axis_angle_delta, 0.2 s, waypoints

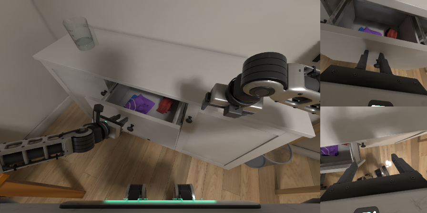R 353 -197 897, 30 -9 -95, -28 -96 0, 99. L 418 174 732, 73 -31 -61, -39 -92 0, 30. Base. Head 0 54. Camera 113 0 1251, 58 0 -81, 0 -100 0

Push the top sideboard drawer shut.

right position: 0.0 0.0 0.0
left position: 1.9 -0.8 -0.1; rotation: -0.26 -0.78 0.56 0.9
base: 0.0 0.0 0.0
